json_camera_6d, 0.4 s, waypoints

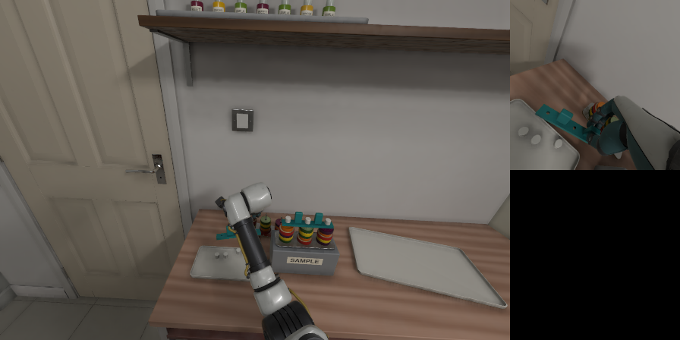R -30 206 741, -4 90 44, -12 -44 89, 6, tips 15 36 124, 24 56 126, 6 57 125, -10 41 57, -21 41 52. Base. Camera 622, 4 -89 -44
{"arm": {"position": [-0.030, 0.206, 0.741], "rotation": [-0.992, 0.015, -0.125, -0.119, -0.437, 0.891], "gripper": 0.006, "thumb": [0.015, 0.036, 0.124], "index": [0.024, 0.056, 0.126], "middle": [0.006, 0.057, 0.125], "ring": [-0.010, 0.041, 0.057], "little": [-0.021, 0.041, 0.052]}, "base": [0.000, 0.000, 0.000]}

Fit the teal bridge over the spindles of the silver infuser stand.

{"arm": {"position": [0.032, 0.141, 0.784], "rotation": [-0.993, -0.088, 0.079, 0.110, -0.436, 0.893], "gripper": 0.000, "thumb": [0.017, 0.056, 0.117], "index": [0.021, 0.045, 0.122], "middle": [0.005, 0.049, 0.122], "ring": [-0.011, 0.043, 0.056], "little": [-0.021, 0.041, 0.052]}, "base": [0.000, 0.000, 0.000]}
